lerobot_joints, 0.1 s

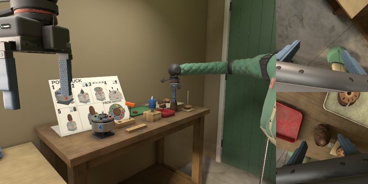R joints 76 83 -78 121 -93 89 -146, 594 -491 88, 0 0 -100, 7 -100 0, 80. L joints -23 122 20 100 118 -79 19, 705 565 295, 0 0 -100, 0 -100 0, 110. Torso joints 635. Base. Camera 447 827 350, 30 -94 -16, -95 -30 -1
{"right_j1.pos": 76.5, "right_j2.pos": 82.6, "right_j3.pos": -78.5, "right_j4.pos": 121.4, "right_j5.pos": -92.5, "right_j6.pos": 89.1, "right_j7.pos": -145.6, "right_grip.pos": 73, "left_j1.pos": -23.4, "left_j2.pos": 121.6, "left_j3.pos": 20.2, "left_j4.pos": 99.7, "left_j5.pos": 117.7, "left_j6.pos": -79.2, "left_j7.pos": 19.1, "left_grip.pos": 100, "t1.pos": 635.3, "forward.pos": 0.0, "left.pos": 0.0, "turn_left.pos": 0.0}

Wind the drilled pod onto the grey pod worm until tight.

{"right_j1.pos": 78.4, "right_j2.pos": 82.5, "right_j3.pos": -84.1, "right_j4.pos": 121.1, "right_j5.pos": -94.3, "right_j6.pos": 85.6, "right_j7.pos": -145.5, "right_grip.pos": 73, "left_j1.pos": -23.3, "left_j2.pos": 121.7, "left_j3.pos": 20.3, "left_j4.pos": 99.6, "left_j5.pos": 117.7, "left_j6.pos": -79.3, "left_j7.pos": 19.1, "left_grip.pos": 100, "t1.pos": 634.0, "forward.pos": 0.0, "left.pos": 0.0, "turn_left.pos": 0.0}
